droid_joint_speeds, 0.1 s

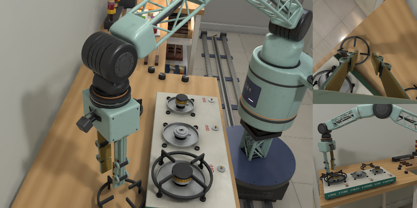R joints -29 59 50 0 71 9, 935 507 89, 0 0 -100, 34 -94 0, 51. Torso joints 28. Base. Camera 1056 1087 743, -30 -75 -59, -94 32 7

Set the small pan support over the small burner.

[0.00, 0.02, 0.04, 0.00, -0.07, 0.00, 0.71, 0.000, 0.000, 0.000, 0.00]
